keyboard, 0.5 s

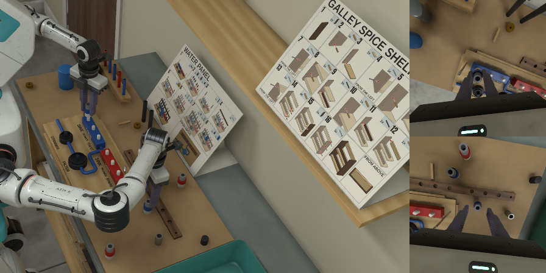R 30 1358 1097, 0 100 0, 48 0 -88, 55. L -215 1338 1450, 0 100 0, 86 0 -52, 28. Base. Camera 1452, 11 69 71, 99 -15 0

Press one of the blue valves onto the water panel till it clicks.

L> d1 f8 x10
